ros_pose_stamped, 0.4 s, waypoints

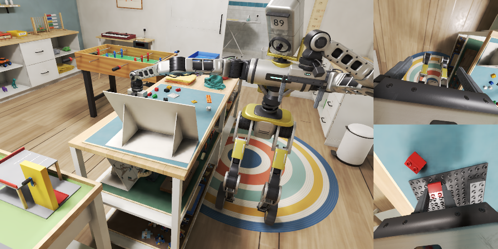R 161 -744 40, 0 0 -100, 10 100 0, 31. L 398 67 347, 0 0 -100, 0 -100 0, 110. Base. Camera 1257 -64 667, -82 -27 -50, -34 94 5
right_pose: {position: {x: 0.1608, y: -0.7436, z: 0.0402}, orientation: {x: 0.048, y: 0.999, z: 0.000, w: 0.002}}
right_gripper: {position: 0.0305}
left_pose: {position: {x: 0.3979, y: 0.0669, z: 0.3466}, orientation: {x: 1.000, y: 0.000, z: 0.000, w: 0.000}}
left_gripper: {position: 0.1100}
base: {forward: 0.0000, left: 0.0000, turn_left: 0.000}

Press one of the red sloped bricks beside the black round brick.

right_pose: {position: {x: 0.1616, y: -0.7438, z: 0.0336}, orientation: {x: 0.048, y: 0.999, z: 0.000, w: 0.002}}
right_gripper: {position: 0.0000}
base: {forward: 0.0001, left: 0.0000, turn_left: 0.000}
